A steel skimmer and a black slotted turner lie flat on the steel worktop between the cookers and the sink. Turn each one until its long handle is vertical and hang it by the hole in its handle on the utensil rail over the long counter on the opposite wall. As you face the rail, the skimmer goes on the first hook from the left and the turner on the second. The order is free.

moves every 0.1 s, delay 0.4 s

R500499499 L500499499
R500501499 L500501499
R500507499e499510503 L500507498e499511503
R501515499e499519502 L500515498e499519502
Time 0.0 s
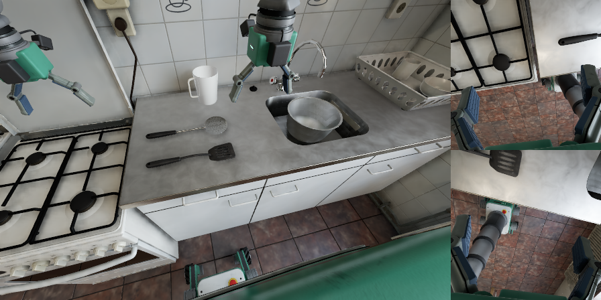C551 R517560341500600500597500526116e576462296 L396566337500600500597500526116e412467265 E485551

R501522498e499524503 L500521498e499525503
R500525499e497524504 L501524499e499526505
R500523499e497523504 L501524499e499525505
R500519499e499522503 L500520499e499523503
R500518498e499522502 L500517499e500522503
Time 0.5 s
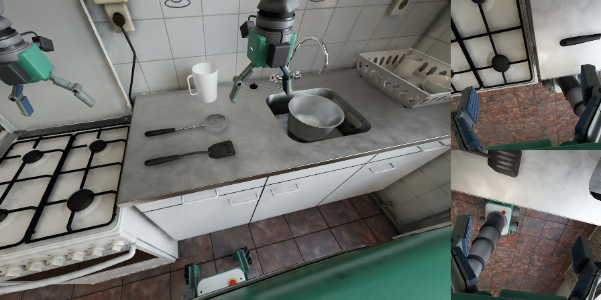C551 R517560341500600500597500526116e576462297 L396567337500600500597500526116e412468265 E485551

R500518498e499522502 L500517499e500523502
R501517499e500522502 L500517499e499523502
R500513499e501521501 L500513499e499521500
R500506499e501513501 L500506499e500513501
hold
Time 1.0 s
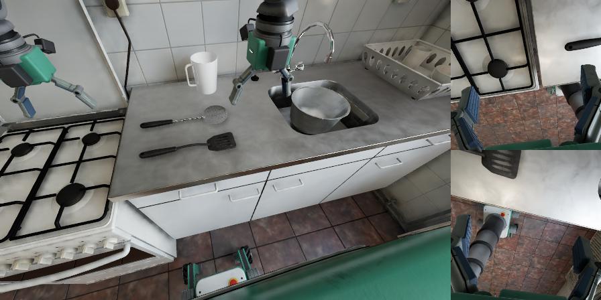C551 R517562341500600500597500526116e575463297 L396568337500600500597500526116e412468266 E485551

L501498498
hold
hold
hold
B503494500
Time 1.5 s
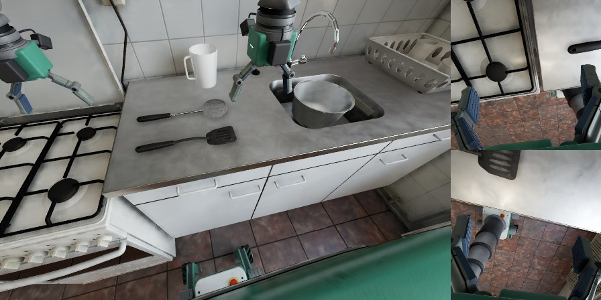C551 R517560341500600500597500526116e576462296 L396566337500600500597500526116e412467265 E485551

B509482500
B516467500
B521456500
B524451500
B524453500
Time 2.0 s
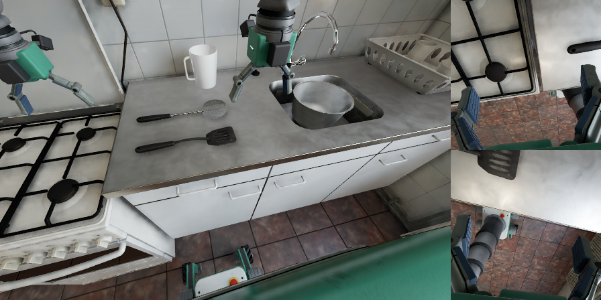C551 R517560341500600500597500526116e577462297 L397566337500600500597500525116e413467266 E485551

B520461500
B514474500
B506489500
hold
hold
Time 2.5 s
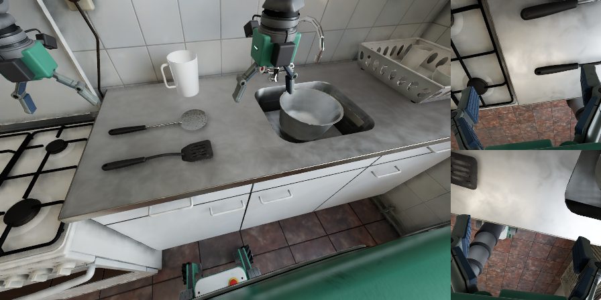C551 R519561341499600499597501525116e575463294 L398566337499600499597501525116e411467263 E485551

hold
hold
hold
hold
hold
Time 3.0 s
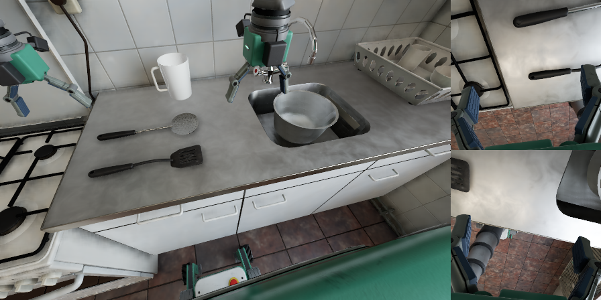C551 R515560340500600500597500526116e573462296 L394566336500600500597500526116e410468265 E485551

hold
hold
B500500500
R498499500
R498501503502500501500
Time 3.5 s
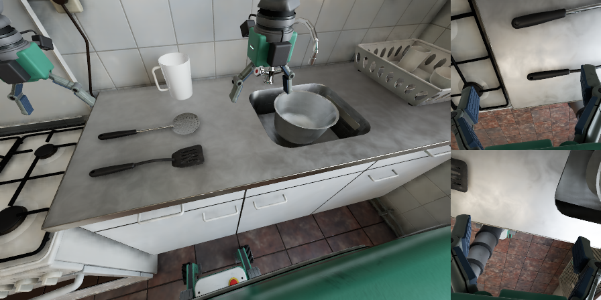C551 R517560341500600500597500526116e576462296 L397566337500600500597500525116e412467265 E485551

R497504509505500503500 L501498499
R493506514508499504500e498505507
R489508519510498506500e498507510
R486508524512498508500e497507511
R483508527514497510500e496507511
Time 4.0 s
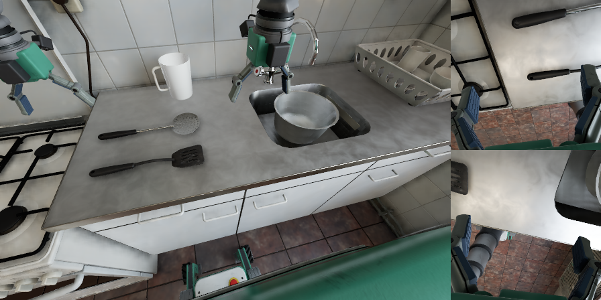C551 R517560342499600501597500526116e576462297 L396566337500600500597500526116e412467265 E485551

R480506529516494512500e495507511
R477502530518491513500e494507510
R475497531519488513500e493506508
R475491529520485513500e492504505
R475484525522480513500e491501502
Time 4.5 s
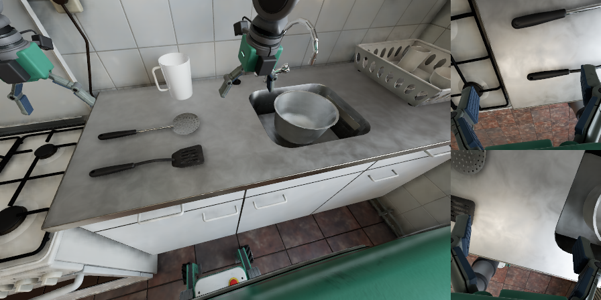C551 R509566355484596522595508531116e575465301 L397566337500600500597500526116e413467265 E485551

R475479517522475511500e490499499
R478478507520472508500e489497497
R482479497518470505500e489496496
R486484486514469502500e489496495
R492489479510469500500e490497496
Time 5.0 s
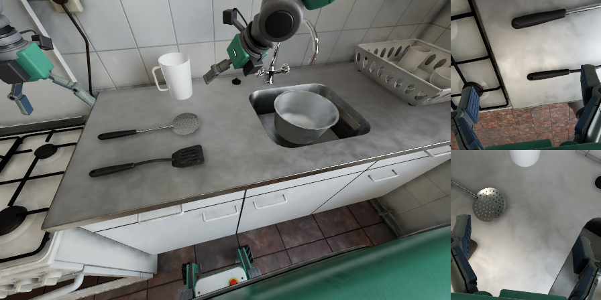C551 R496563370453577544578513561116e572467303 L397566337500600500597500526116e413467265 E485551

R499496473506469498500e490498496
R505500470503471496500
R510502469501474495500
R514503470499477494500
R517504473497480493500e492499499
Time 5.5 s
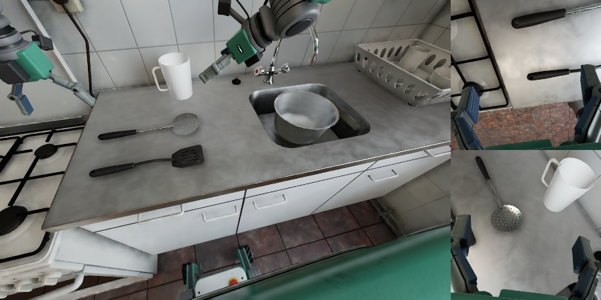C551 R488555365427563527532496595116e567464300 L397566337500600500597500526116e413467265 E485551

R518504478497484493500e494500500
R516503483497488494500e494501500
R512501487497491496500e495501501
R507500492498495497500e496501502
hold
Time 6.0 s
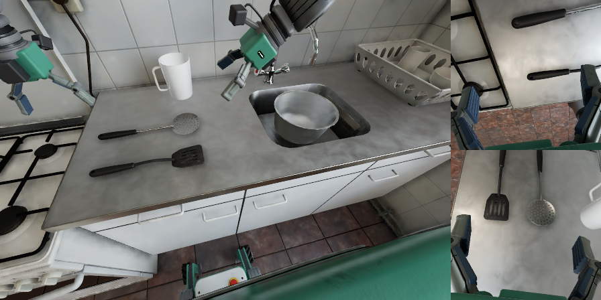C551 R495557350430571494488496599116e563462296 L397566337500600500597500526116e413467265 E485551

R500499498500499500500
hold
hold
hold
hold
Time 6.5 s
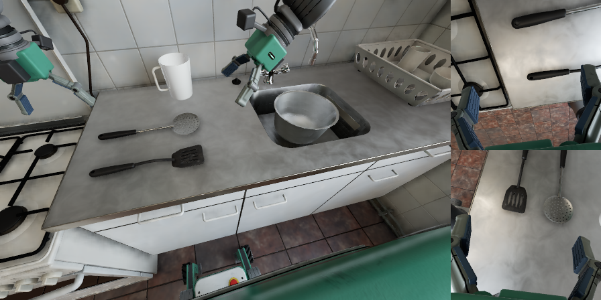C551 R499558346435574484476500597116e561461295 L397566337500600500597500526116e413467265 E485551

R501498498
R501497498
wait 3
L501499499
L503499501501500500500
L507500505503501499500
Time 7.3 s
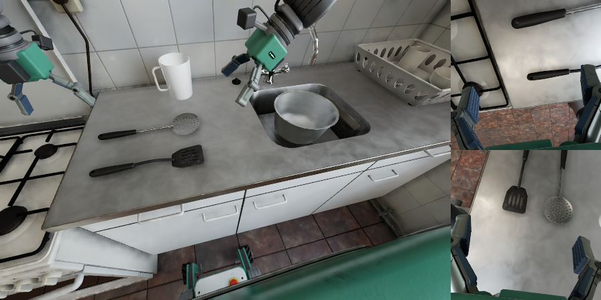C551 R499558346435574484476500597116e562461295 L397566337500600500597500526116e413467265 E485551

L512502511505501498500
L517503516508501497500e503505507
L522503521510502496500e506505507
L527502524512502496500e506505508
L532502528514501495500e505506508
L535501531516501495500e506507509
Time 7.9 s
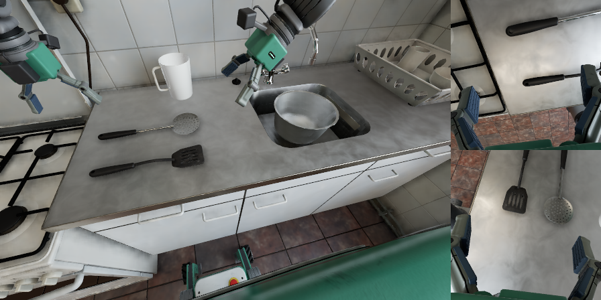C551 R499558346435574484476500597116e562461295 L400568341502600505597497524116e413468266 E485551

L538500533517500494500e507507510
L541498535518499494500e508508510
L542496535520498494500e508508511
L542494534521497494500e508509511
L541492532521495494500e509510511
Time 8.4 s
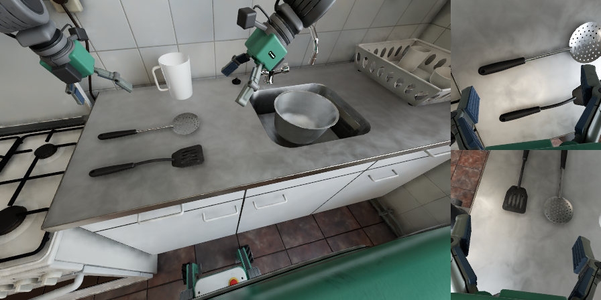C551 R499557346435574484476500597116e562461295 L417569356511595529597483519116e417470269 E485551

L539491530520492495500
L535491526519490496500
L532491521519488497500e509511512
L527492515518486498500e509512512
L520494508515484499500e511513511
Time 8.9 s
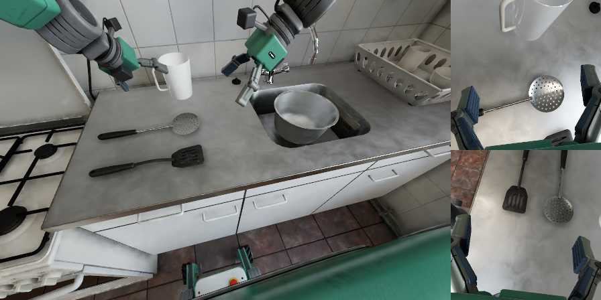C551 R499557346435574484476500597116e561461295 L439567375517577561593467516116e422473273 E485551

L515497501513482501500e512513511
L509499495510480502500e513514511
L501500492507477504500e513515512
L488502492503473505500e512518513
L477504495498471504500e510519514
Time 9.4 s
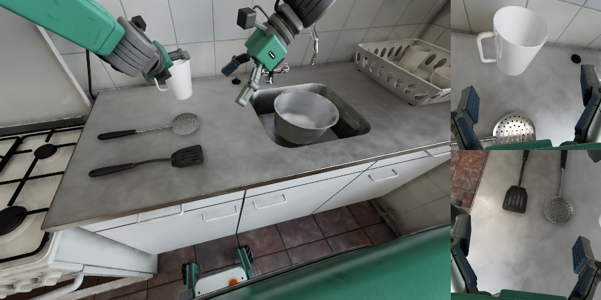C551 R499558346435574484476500597116e561461295 L452564384503556583587458526116e429478278 E485551

L471506497494472501500
L472507497491474499500
L477509493489477497500e504520512
L483510490487480495500e504518510
L489511487486482493500e504518510
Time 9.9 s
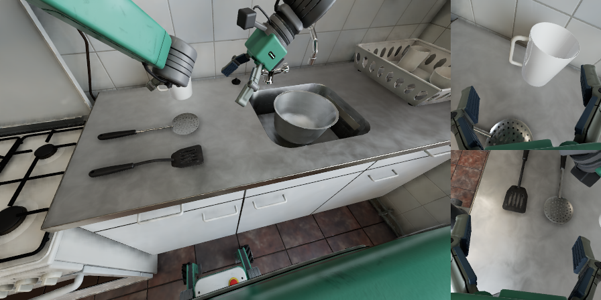C551 R499558346435574484476500597116e561461295 L450566382461548579570460559116e435485284 E485551

L495512486486483492500e503519510
L499513484486484491500e503520510
L499512481486483491500e501521510
L495509478487481493500
L490506478490480497500
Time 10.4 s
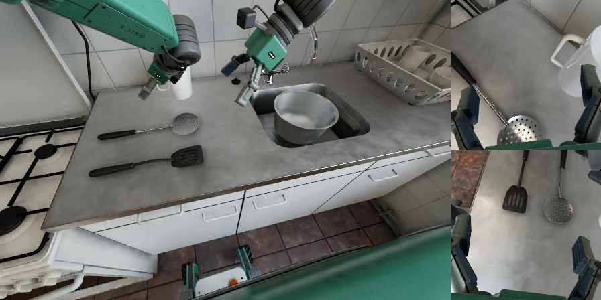C551 R499558345435574484476500597116e561461295 L439573377438567541533476591116e437494289 E485551

L486503480493481501500
L486500482495484503500e496518508
L488498485497487504500e495515507
L489498488498489504500e497514506
L491498490498492504500e500512504
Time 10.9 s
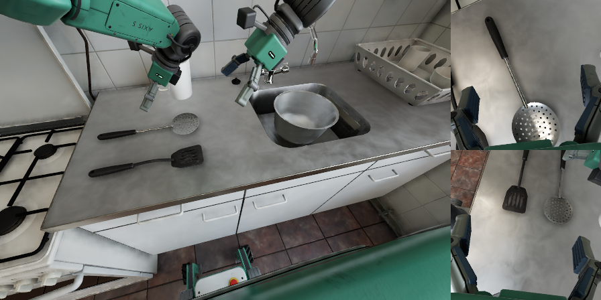C551 R499557345435574484476500597116e561461295 L437578367439579502498496600116e437502293 E485551

L494499493499494503500e500511503
L497498496
L498498497
hold
hold
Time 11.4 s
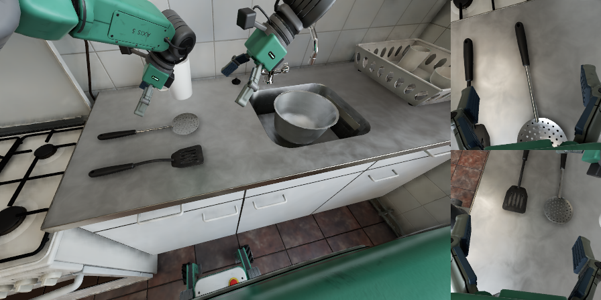C551 R499558345435574484476500597116e561461295 L431578361435575485478500597116e435507295 E485551

hold
hold
L499498498
L499497497
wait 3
L498507498500500500460
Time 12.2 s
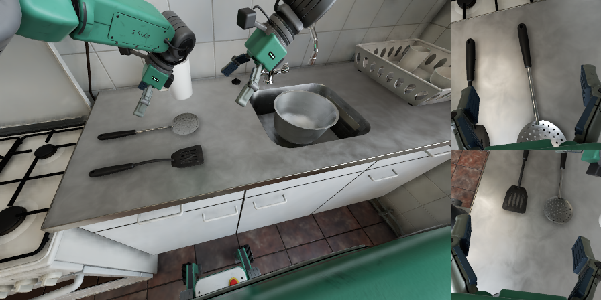C551 R499558345435574484476500597116e561461295 L431578361435574484476500597116e434508296 E485551

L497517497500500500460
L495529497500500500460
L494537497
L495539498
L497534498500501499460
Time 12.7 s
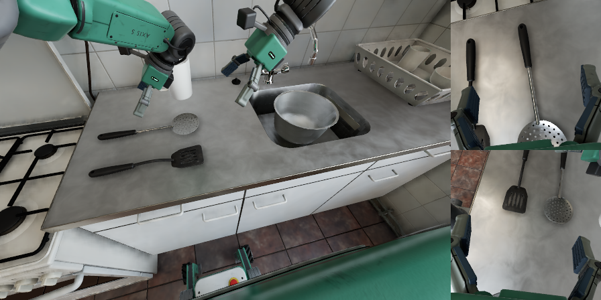C551 R499558345435574484476500597116e561461295 L431579361435574484476500597116e434508296 E485551

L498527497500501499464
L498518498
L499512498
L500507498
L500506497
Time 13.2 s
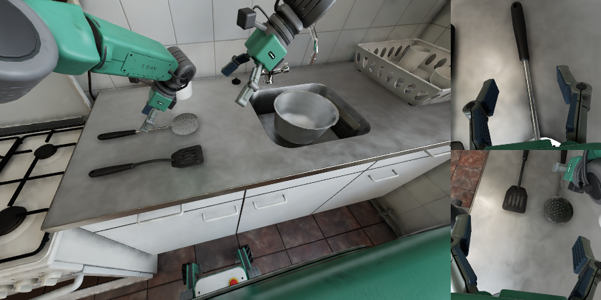C551 R499558345435574484476500597116e561461295 L429596360435574484476500597076e433519299 E485551

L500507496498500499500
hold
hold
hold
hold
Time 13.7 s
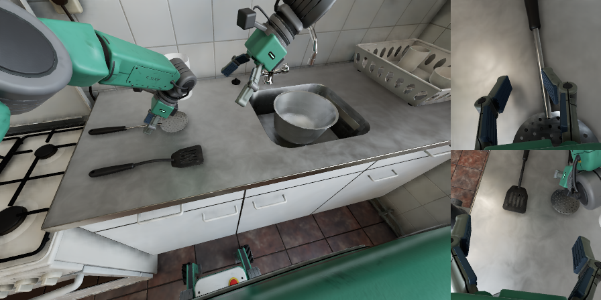C551 R499558346435574484476500597116e561461295 L428603361434574485476498597043e433523300 E485551

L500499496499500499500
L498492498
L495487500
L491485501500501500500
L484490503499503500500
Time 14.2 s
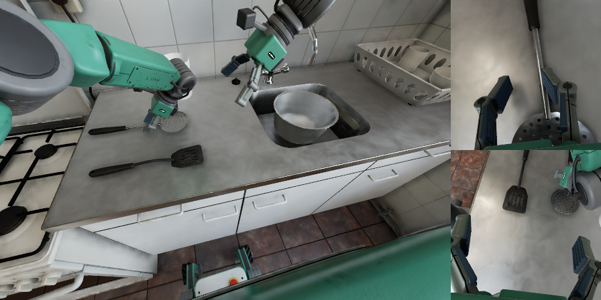C551 R499558346435574484476500597116e561461295 L428603361434574486476498597042e433523300 E485551

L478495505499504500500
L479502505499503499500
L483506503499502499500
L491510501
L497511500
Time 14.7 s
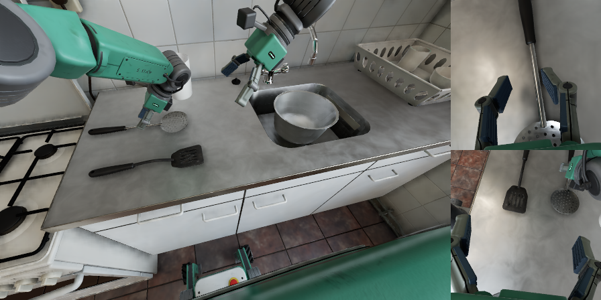C551 R499558345435574484476500597116e561461295 L424599362434574486478499598042e430519299 E485551

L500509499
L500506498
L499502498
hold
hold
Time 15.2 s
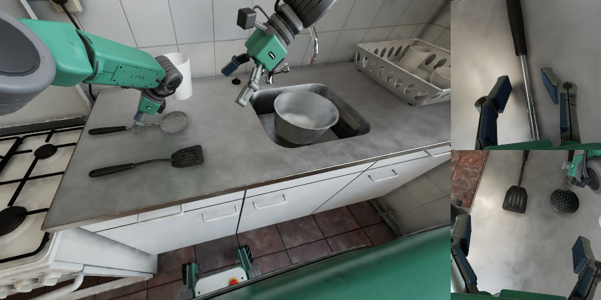C551 R499558345435574484476500597116e561461295 L418604364434574487481501598042e427523300 E485551

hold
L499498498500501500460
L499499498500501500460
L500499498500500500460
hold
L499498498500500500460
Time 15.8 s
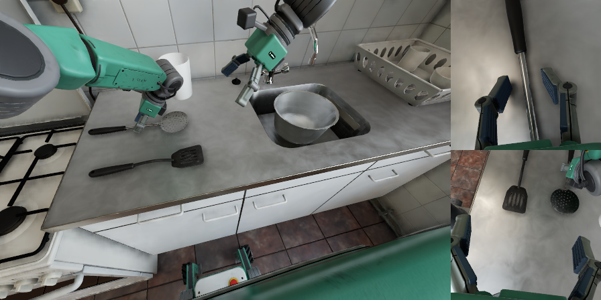C551 R499558345435574484476500597116e561461295 L418605364434574487482501598042e427524300 E485551

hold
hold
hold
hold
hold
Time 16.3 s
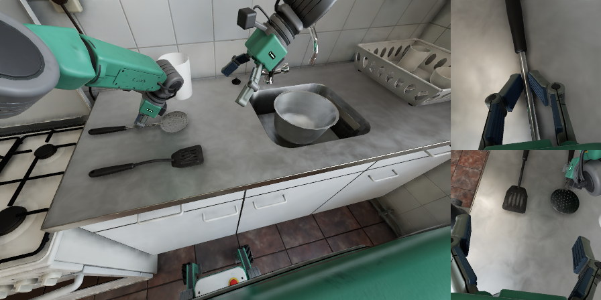C551 R499558345435574484476500597116e561461295 L418605364434574487482501598009e427524300 E485551

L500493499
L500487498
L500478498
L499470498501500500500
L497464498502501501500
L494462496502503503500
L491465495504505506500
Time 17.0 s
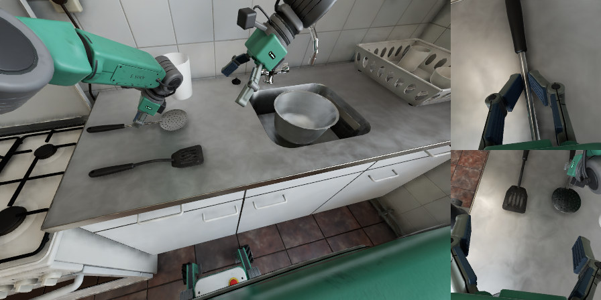C551 R499558345435574484476500597116e561461295 L418602364434574488482501598009e427522299 E485551

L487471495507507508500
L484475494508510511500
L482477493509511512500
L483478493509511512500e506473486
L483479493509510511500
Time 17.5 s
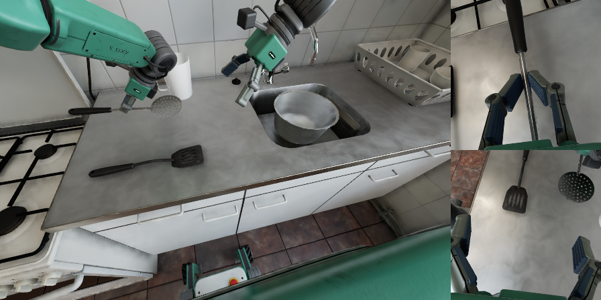C551 R499558345435574484476500597116e561461295 L415584363429570496488494599009e425508296 E485551

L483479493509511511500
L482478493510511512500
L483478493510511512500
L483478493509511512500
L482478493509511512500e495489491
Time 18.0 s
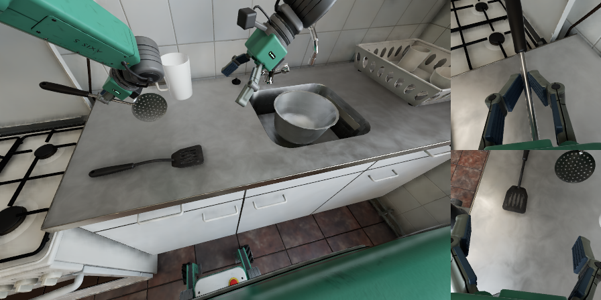C551 R499558345435574484476500597116e561461295 L406573360418552522512477597009e426491288 E485551

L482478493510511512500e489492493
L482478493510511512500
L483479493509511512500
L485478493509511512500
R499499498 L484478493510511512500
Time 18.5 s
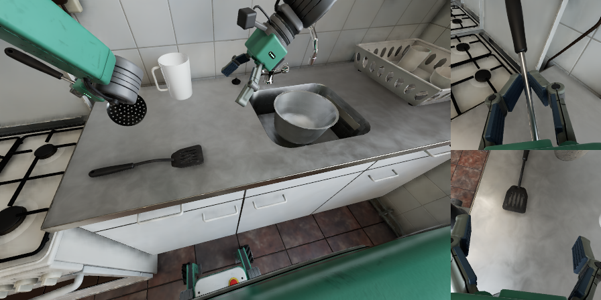C551 R499558345435574484476500597116e561461295 L397563358416529545536468588009e428481281 E485551

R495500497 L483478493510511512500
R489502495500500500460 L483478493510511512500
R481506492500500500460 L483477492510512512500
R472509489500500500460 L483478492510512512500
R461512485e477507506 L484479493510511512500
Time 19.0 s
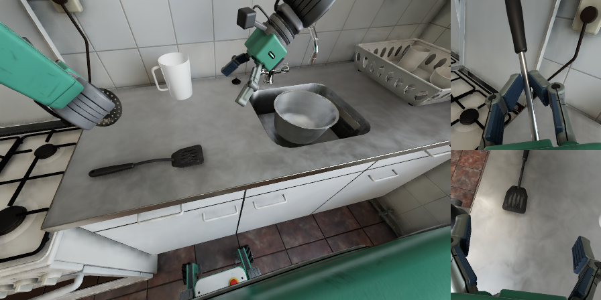C551 R499558345435574484476500597116e561461295 L388550354426498567563464569009e428476277 E485551

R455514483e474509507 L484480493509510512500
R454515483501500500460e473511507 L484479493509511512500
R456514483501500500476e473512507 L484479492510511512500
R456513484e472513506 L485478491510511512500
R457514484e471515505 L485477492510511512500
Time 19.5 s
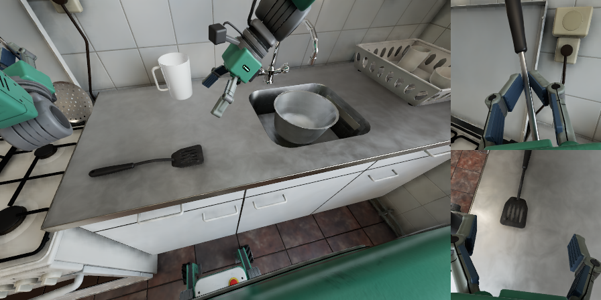C551 R484563340435574483476501597097e554463296 L379539351446471579583470547009e425477277 E485551

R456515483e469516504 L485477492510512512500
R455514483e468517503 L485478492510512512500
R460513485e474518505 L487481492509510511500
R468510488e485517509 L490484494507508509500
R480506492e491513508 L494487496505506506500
